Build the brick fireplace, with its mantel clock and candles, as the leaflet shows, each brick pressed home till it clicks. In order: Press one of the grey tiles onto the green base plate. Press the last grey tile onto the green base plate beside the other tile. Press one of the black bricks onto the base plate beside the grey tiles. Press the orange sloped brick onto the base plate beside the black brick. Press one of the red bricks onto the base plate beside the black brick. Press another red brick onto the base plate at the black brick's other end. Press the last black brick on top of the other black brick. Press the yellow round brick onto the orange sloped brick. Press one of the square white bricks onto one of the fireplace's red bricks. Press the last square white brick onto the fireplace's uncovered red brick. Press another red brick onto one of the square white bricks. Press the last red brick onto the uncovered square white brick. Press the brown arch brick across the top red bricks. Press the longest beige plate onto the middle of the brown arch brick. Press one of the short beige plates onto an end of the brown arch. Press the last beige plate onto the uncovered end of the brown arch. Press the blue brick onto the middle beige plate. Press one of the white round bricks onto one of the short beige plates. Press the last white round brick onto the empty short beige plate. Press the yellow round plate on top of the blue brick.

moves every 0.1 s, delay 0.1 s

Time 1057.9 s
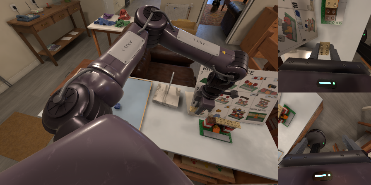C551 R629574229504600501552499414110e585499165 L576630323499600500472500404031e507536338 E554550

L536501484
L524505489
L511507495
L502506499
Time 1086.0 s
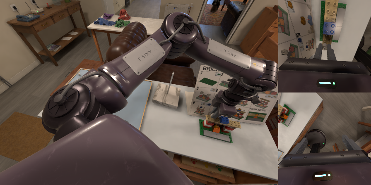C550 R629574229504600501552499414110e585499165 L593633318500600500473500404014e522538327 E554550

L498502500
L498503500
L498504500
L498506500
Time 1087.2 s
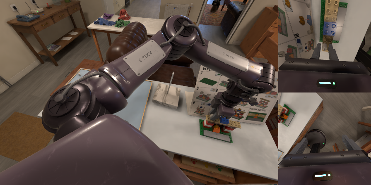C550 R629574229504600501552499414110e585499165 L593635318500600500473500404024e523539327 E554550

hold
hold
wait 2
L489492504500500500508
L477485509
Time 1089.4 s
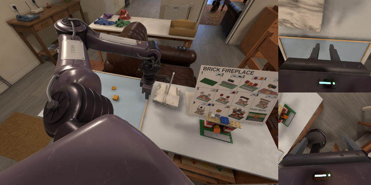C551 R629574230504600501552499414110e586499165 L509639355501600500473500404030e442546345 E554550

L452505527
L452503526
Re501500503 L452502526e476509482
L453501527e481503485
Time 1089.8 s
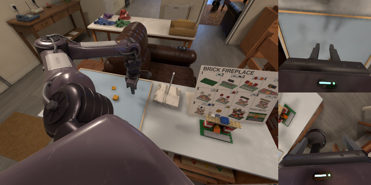C551 R629574230504600501552499414110e586499165 L488642367501600499473500404030e426556336 E554550

L451500527e483498487
L453499527e487494490
L453500526e491491493
Re501500502 L453499526e495489495
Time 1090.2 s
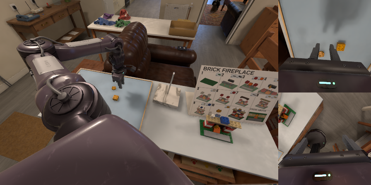C551 R629574230504600501552499414110e586499165 L467642379500600499473500404030e418555329 E554550

L452500527e497490497
L452501527
L453500526
L453501526
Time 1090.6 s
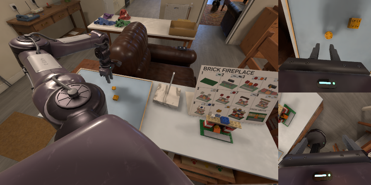C551 R630574230504600501552499414110e586499165 L446643391500600499473500404030e416551327 E554550

L453501526
L453501526
L457502523
L460503521500499501500
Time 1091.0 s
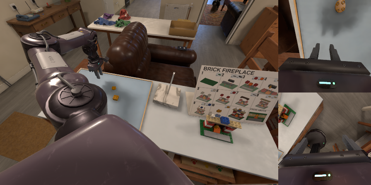C551 R630574230504600501552499414110e586499165 L425644403501600499473500404030e421552332 E554550

L466503519
L473505515e541516523
L477507511e541522518
L484504510e531521511
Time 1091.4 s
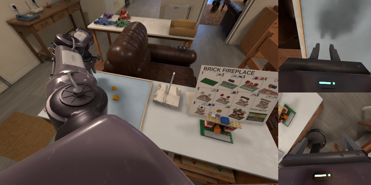C551 R630574229504600501552499414110e586499165 L412647410501600499474499403030e435557341 E554550

L493505504e513513503
L497504499501500500500e502505501
L498501498
hold
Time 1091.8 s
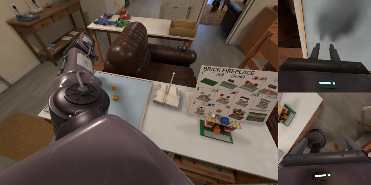C551 R630574229504600501552499414110e586499165 L408649412500600500474500404030e442563344 E554550

hold
hold
hold
B498503500
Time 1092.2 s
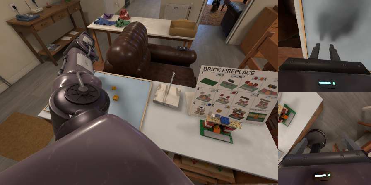C551 R630574229504600501552499414110e586499165 L408649413500600500474500404030e442563344 E554550

B490511500
B480523499
B471533499
B467538498
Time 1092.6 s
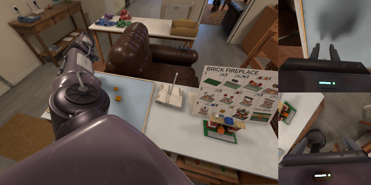C550 R628575229503600501552499414110e586499165 L406648413499600500474500404030e441563344 E554550

B467538499
B472532499
B481522499
B492510499
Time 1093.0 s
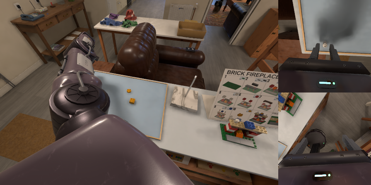C551 R630573229505600501552498414110e591499164 L409650412501600500474500404030e447563343 E554550

hold
hold
hold
hold
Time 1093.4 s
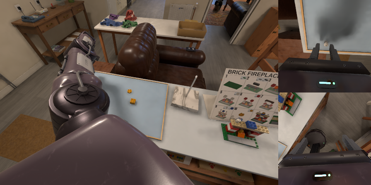C551 R630575229503600501552499414110e586499165 L408649413500600500474500404030e441563345 E554550

hold
hold
hold
hold
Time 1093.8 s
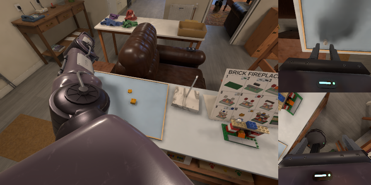C551 R630574229504600501552499414110e587499164 L408649412500600500474500404030e443563344 E554550

hold
L501502495
L502505494
L501506495
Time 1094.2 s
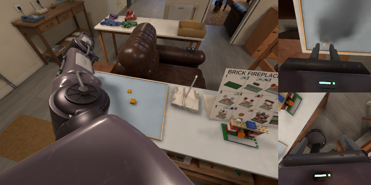C551 R630574229504600501552499414110e586499165 L408650412500600500474500403030e441563344 E554550

L501506497
L501507498
L501507498
L500505498
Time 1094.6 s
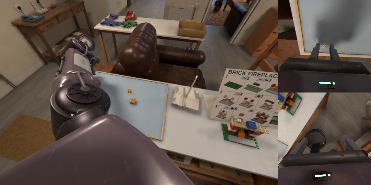C551 R630574229504600501552499414110e586499165 L409654412500600500474500404030e440563343 E554550

L500504498
L500502498
L500501498
hold
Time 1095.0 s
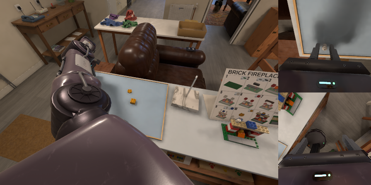C551 R630574229504600501552499414110e586499165 L409656411500600500474500404030e440564343 E554550

hold
L500498498500500500470
hold
hold
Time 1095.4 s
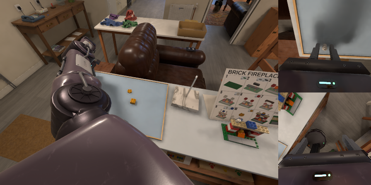C551 R630574229504600501552499414110e586499165 L409656412500600500474500404030e441564343 E554550

hold
hold
hold
hold
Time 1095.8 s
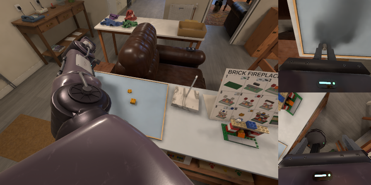C551 R630574229504600501552499414110e586499165 L409656412500600500474500404014e441564343 E554550

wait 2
L505487495501499500500
L512477491
L521477484
L529483480
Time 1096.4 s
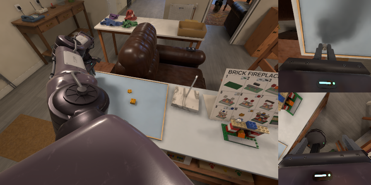C551 R630574229504600501552499414110e586499164 L412650410500600501475501403014e435558341 E554550

L534487478
L541491476
L546494474
L548495472
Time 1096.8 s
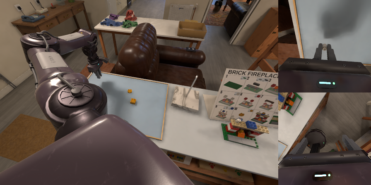C551 R630574230504600501552499414110e587499165 L429645401500600501475501403014e421552332 E554550

L547495471e492502493
L547495471
L548495472
L547496472
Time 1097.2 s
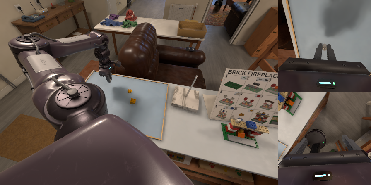C551 R630574230504600501552499414110e586499165 L450643389500600501475501403014e416551327 E554550

L547497472
L548497473
L548497472
L547498472
